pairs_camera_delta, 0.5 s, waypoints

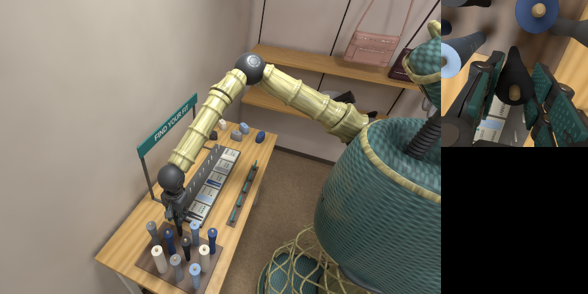R -168 268 874, -4 74 67, -92 -29 26, 33. Camera 963, 4 -74 -67

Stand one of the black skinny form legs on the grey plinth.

position x=-8 y=-85 z=+4 rotation rx=+0.1 ry=+0.0 rz=+0.0 grip=-18
